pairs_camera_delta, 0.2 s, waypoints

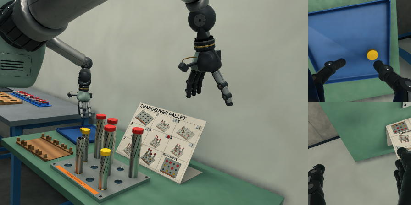R 174 -21 791, 17 91 37, -56 -22 80, 126, tips 0 -75 145, 23 74 147, 0 74 147, -23 74 147. L -445 70 1551, -14 97 18, -50 -22 84, 51, tips 0 35 145, 23 -100 132, 0 -33 146, -23 -102 129. Base. Camera 524, 12 -98 -18

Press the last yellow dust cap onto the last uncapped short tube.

R: position x=+0 y=+0 z=+0 rotation rx=+0.1 ry=+0.0 rz=+0.0 index index_x=+0 index_y=+0 index_z=+0 middle middle_x=+0 middle_y=+0 middle_z=+0 | L: position x=-3 y=+23 z=+44 rotation rx=+0.3 ry=+1.0 rz=+0.2 grip=-1 thumb thumb_x=+0 thumb_y=+1 thumb_z=-1 index index_x=+0 index_y=-4 index_z=-4 middle middle_x=+0 middle_y=+0 middle_z=+0 ring ring_x=+0 ring_y=+0 ring_z=+0 | base forward=+0 left=+0 turn_left=+0.0
